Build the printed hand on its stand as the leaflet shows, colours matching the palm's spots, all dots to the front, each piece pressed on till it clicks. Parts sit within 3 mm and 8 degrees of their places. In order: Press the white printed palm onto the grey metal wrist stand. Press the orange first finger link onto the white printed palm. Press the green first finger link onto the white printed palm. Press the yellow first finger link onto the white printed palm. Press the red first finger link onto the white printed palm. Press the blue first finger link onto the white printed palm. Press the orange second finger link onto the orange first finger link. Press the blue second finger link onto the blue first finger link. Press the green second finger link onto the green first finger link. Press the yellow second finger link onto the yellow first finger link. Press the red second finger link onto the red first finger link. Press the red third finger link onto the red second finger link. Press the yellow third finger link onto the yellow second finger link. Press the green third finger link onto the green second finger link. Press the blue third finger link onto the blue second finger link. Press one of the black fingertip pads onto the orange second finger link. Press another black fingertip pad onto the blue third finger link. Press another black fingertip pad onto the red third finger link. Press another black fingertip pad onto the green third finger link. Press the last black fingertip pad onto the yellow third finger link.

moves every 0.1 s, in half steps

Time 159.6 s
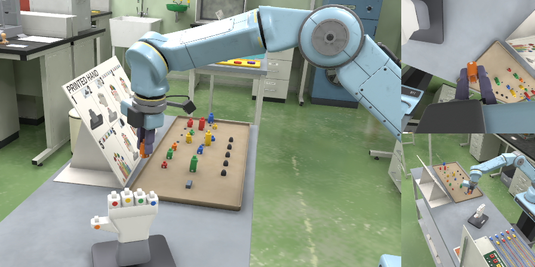C522 R479587442495600506436493576015e558519419

R458482394500528500500
R458486394500528500500
R459486389500530500500
R460488393502530499500
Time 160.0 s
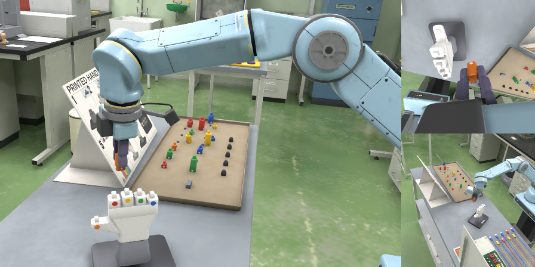C522 R469583418497600507455493589015e551522405

R460490397503528501500
R466496417501522502500
R477498442500514500500
R489500470500508500500
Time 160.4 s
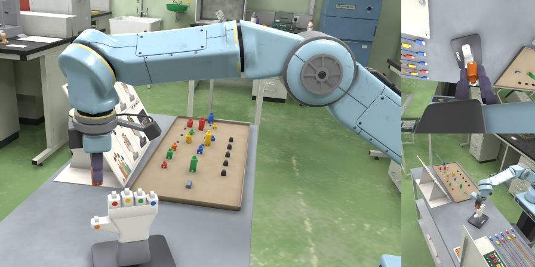C522 R463582402497600508468492594015e545528394

R496500486
hold
hold
hold
R501524502498500501500
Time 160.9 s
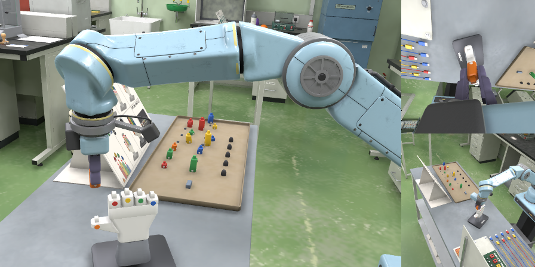C522 R463582401497600508469492595015e545528393

R501550502496500502500
R501558502
R500548500
R500538500
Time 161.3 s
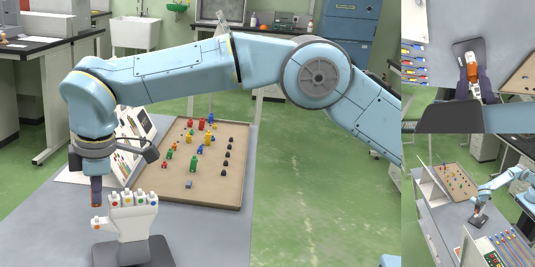C522 R463593401497600506469493595015e544530394

R500530500
R500520500
R500510500
R500508500
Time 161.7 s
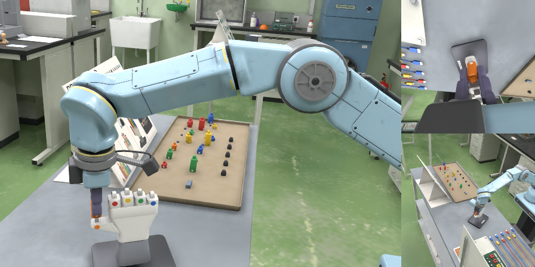C522 R463598402497600506469493595015e544531394

R500510500
R500516500
R500522500
R500522500
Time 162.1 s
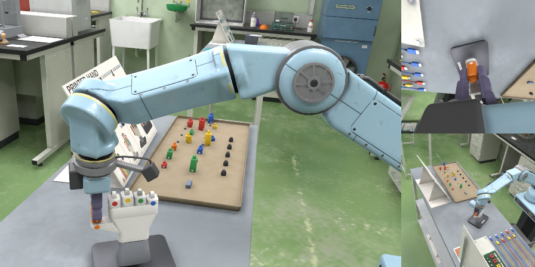C522 R463600401496600506469493595015e543531395

R500526500
hold
hold
R500512500
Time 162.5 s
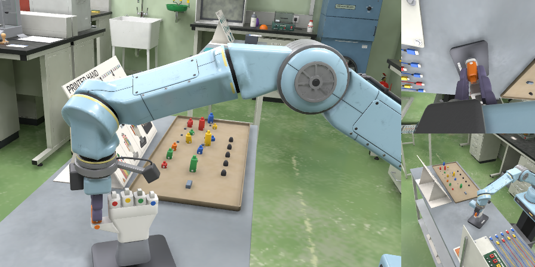C522 R463600401495600507469492595015e543531394

R500498500
R500494500
hold
hold
R500494500500500500512
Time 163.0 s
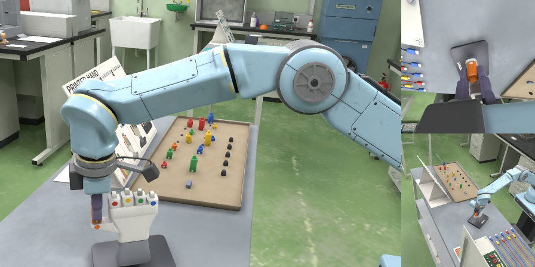C522 R463600401496600507469492595015e544531394

hold
hold
hold
R500500500
R501498497
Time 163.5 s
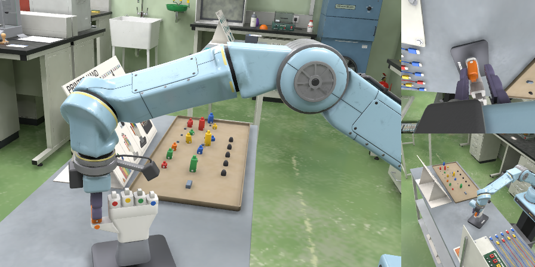C522 R463599401496600507469492595027e544531394

R503492497
R503484497
R504470505
R509448520500498500500
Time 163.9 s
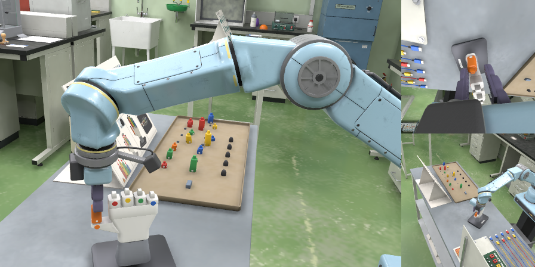C522 R464594401496600507469492595027e545529394

R521446548497492499500
R534468579497484499500
R543492599499478498500
R544502603500474500500
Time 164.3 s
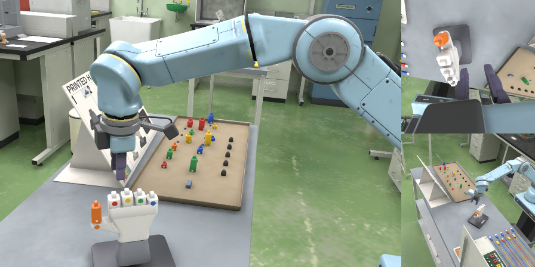C522 R472588420496600506456493590027e551522403

R544510603500474500500
R544516603499472498500
R544520601499470498500
R544522603500472500500
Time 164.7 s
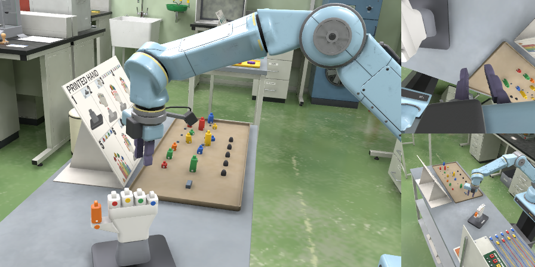C522 R481592442496600505438494578027e557519417

R544524603500472500500
R544526603500470500500
R544530601500470500500
R544532601500470500500
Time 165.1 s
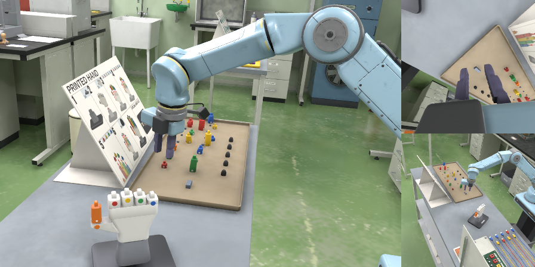C522 R491598465495600504422494562027e563520430

R544532601500470500500
R544530601501470502500
R544532601501470502500
R544532603500470500500
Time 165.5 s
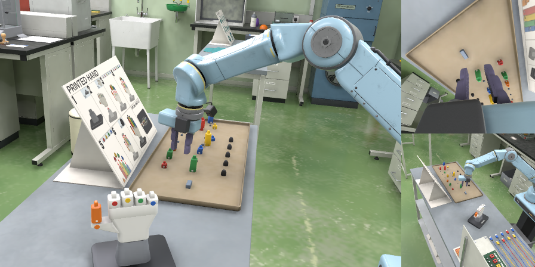C522 R501605487494600503409493542027e568526444

R542532597500472500500
R540530594500472500500
R533524577500478500500
R522518551501486502500
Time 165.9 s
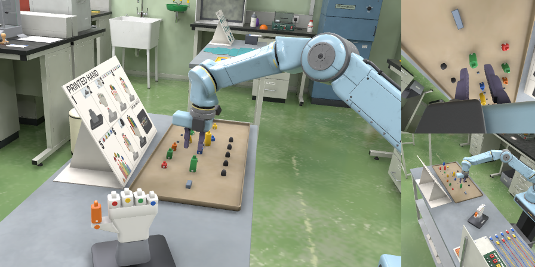C522 R509611506494600502403494524027e573535456

R512508528501492502500
R505502511500496500500
hold
hold
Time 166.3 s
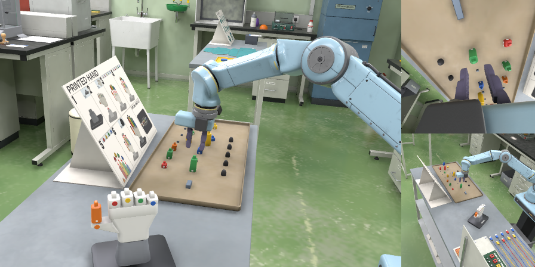C522 R510612508493600501403493522027e573537459

R498528501500494500500
R497556503500488500500
R497562503
R496548502
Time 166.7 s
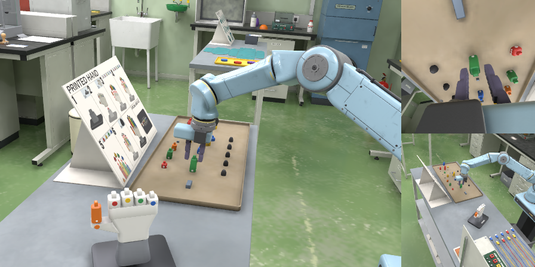C522 R510622509494600501402494516027e572542461

R496528500
R494512501
hold
R498500501500500500472
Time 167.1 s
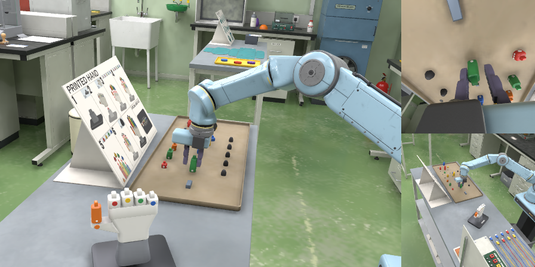C522 R509625509493600501402493516027e571545461

hold
hold
hold
hold
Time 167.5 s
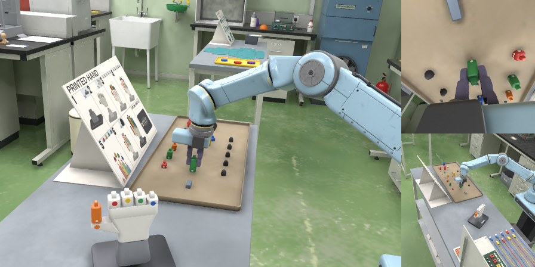C522 R508625509493600501402493516017e571545461

hold
R500498500
R500490500
R498482494
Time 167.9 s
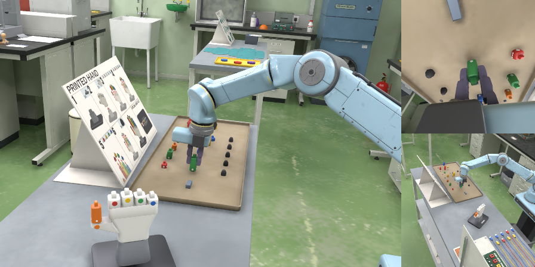C522 R508623509493600501402493516017e571545461

R491470469500504500500
R484460437500512500500
R478450414500520500500
R473448403499526498500
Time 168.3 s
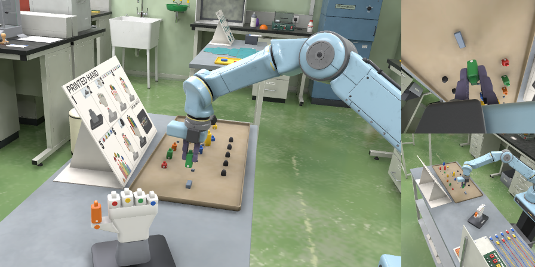C522 R505614494493600502404493527017e571534454

R472448401499530498500
R473450398499532498500
R474450400499532498500
R472452401499532498500
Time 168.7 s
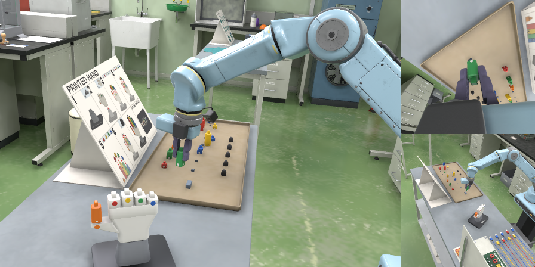C522 R498603472495600503414494550017e568522439

R473452398500534500500
R473450398502534499500
R474454400501532497500
R472456399499532498500
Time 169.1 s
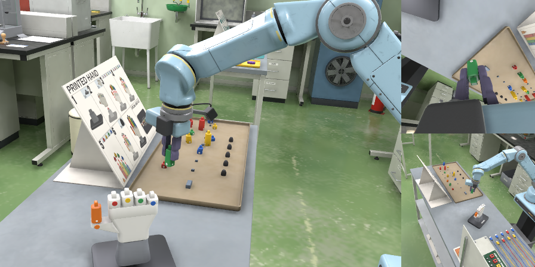C522 R493593450496600504429494570017e566513424

R471458397500534500500
R473460396500534500500
R472462395502534499500
R472466395502534499500
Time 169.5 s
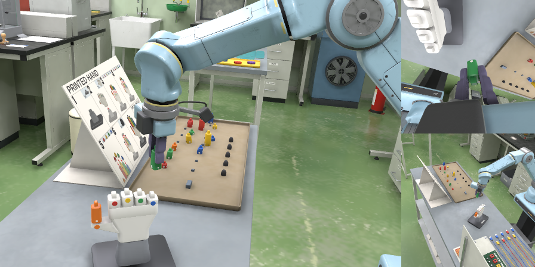C522 R486584426497600506450494587017e564510409

R473474398501532502500
R475480406501528502500
R481488432500520500500
R487496455500514500500
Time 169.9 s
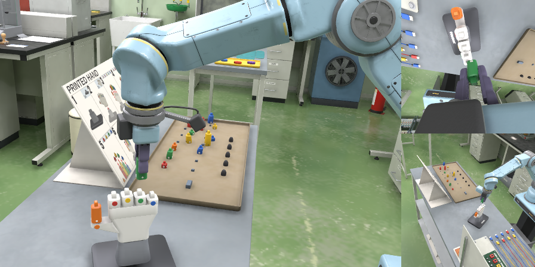C522 R482580409497600506468493594017e561510398

R496500480
hold
hold
hold
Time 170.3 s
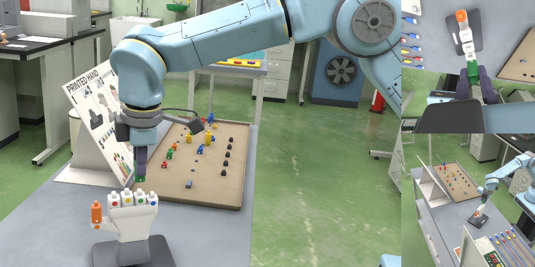C522 R481580407497600507469493595017e561510397

R500516500
R500528500498502501500
R500524500e498504512
R501512502
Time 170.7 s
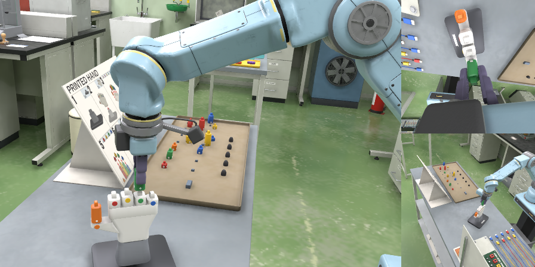C522 R481584407497600506470494595017e560511398

R500508500
R499510498
R500516500
R500522500
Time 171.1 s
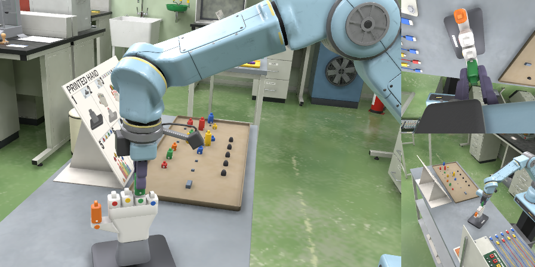C522 R481587407497600506470494595017e559511398

R500524500
R500526500
hold
R498524501
R500512500
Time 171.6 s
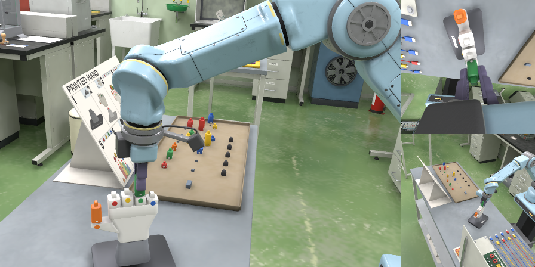C522 R481587407496600507470493595017e559511398

R500498500
R500494500
hold
hold
R500494500500500500510
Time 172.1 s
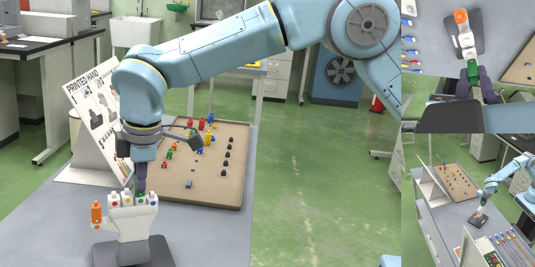C522 R481587407497600506470493595017e560511398

hold
hold
hold
R500500500
R501498497
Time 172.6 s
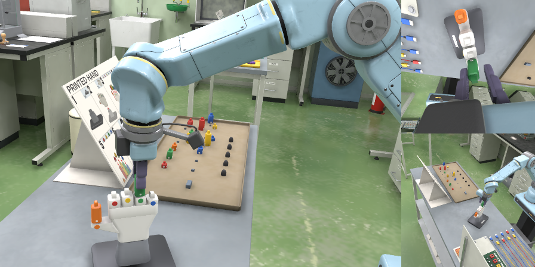C522 R481586407497600506470493595027e560511398

R500492496
R501484497
R502468506
R506446519
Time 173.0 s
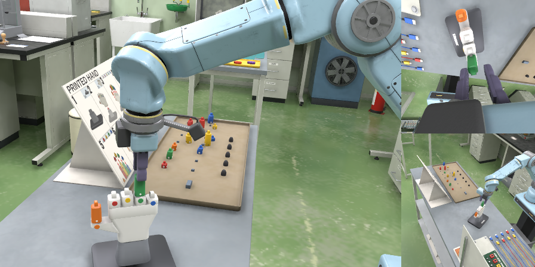C522 R482581407497600506470493595027e561510398

R514446546
R523466584
R528488605
R529500612
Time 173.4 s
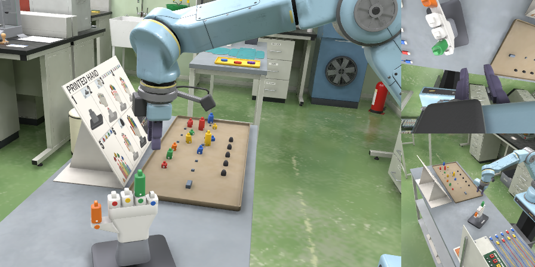C522 R487574426497600506470493595027e565507404

R531506611
R531512611
R531516611
R528520610
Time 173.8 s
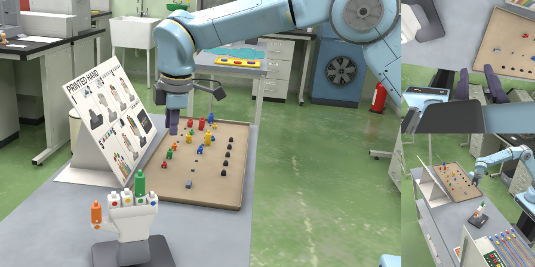C522 R494577451497600506470493595027e568508416

R527522608499498498500
R530524609
R530528609500500500500
R529530607
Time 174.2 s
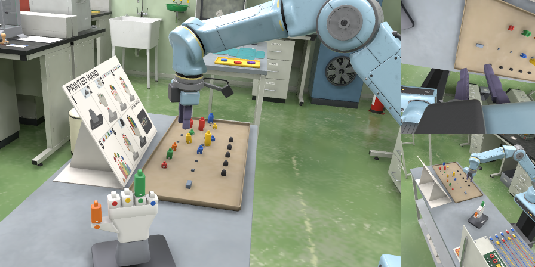C522 R500583475498600506469494595027e568514428

R528532605
R528534605
R528538605
R527542604
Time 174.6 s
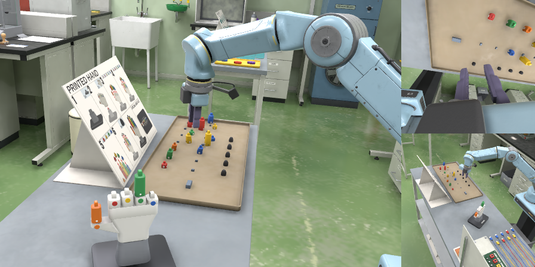C522 R506591498498600506469494595027e568524442

R528546601
R528550599
R525556594
R522562582
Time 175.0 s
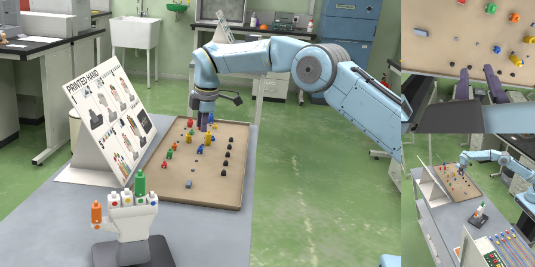C522 R512602519498600506469494595027e568540456

R518558562
R510544537
R505526517
R500510504
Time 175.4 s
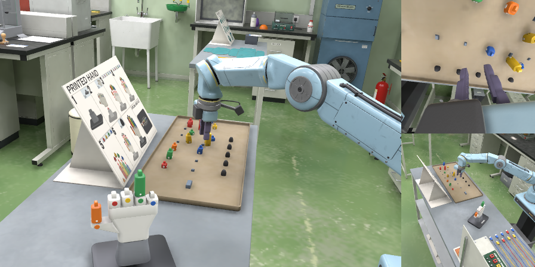C522 R514611527498600506469494595027e568552462

hold
R499500498499500498500
R500500500
hold
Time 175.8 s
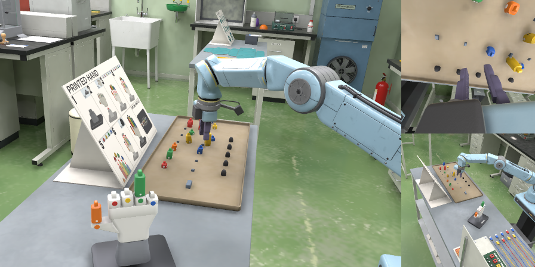C522 R514611527498600506469494595027e568553462

hold
B500496500
B500484500
B501469500
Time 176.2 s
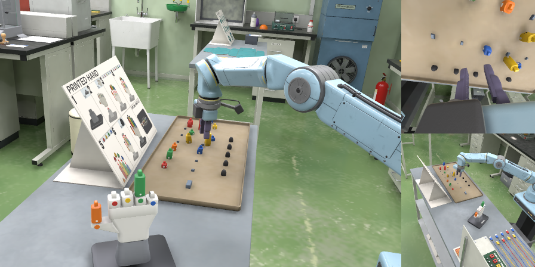C522 R515610530498600506469494595027e568553465

B501457500
B500451500
B501454500
B501463500
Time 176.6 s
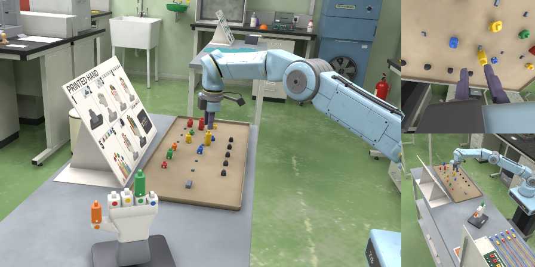C522 R518611551498600506469494595027e571553485

B500478500
hold
hold
hold
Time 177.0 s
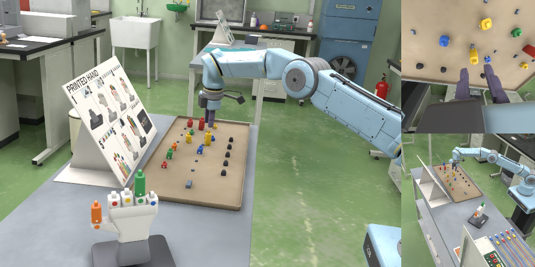C522 R518611554498600506469494595027e572553490

hold
hold
hold
R502528504500498500500
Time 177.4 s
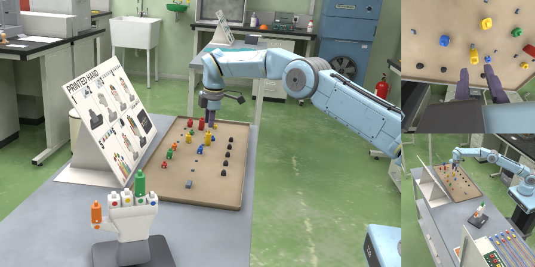C522 R519611554498600506469494595027e572553490

R502554506500496500500
R501560506
R500546504
R500530504
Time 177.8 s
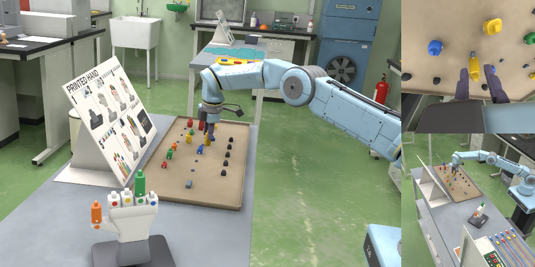C522 R519623556499600505467494594027e572559492

R498510505
hold
R499500503500500500473
hold
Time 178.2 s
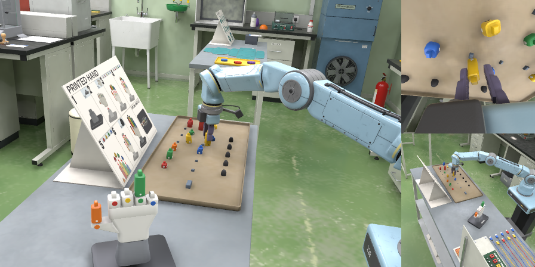C522 R518623556498600505467494594023e571561492

hold
hold
hold
hold
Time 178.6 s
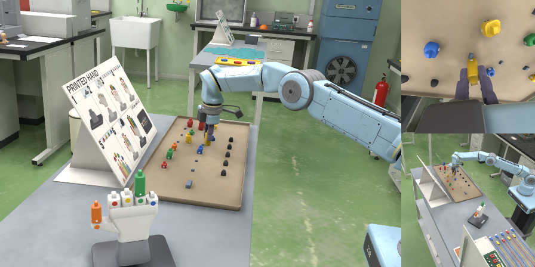C522 R518623556498600506467494594017e571561492

R500498500
R500490500
R498480494
R490472467
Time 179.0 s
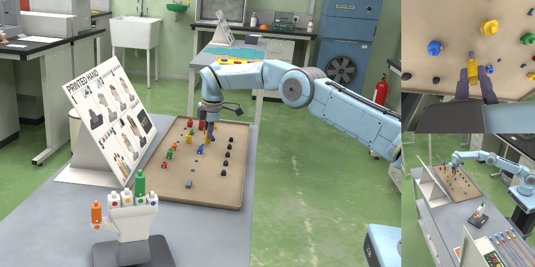C522 R518620555498600506468494594017e571560492

R483468435
R475462413
R472458399
R469456389
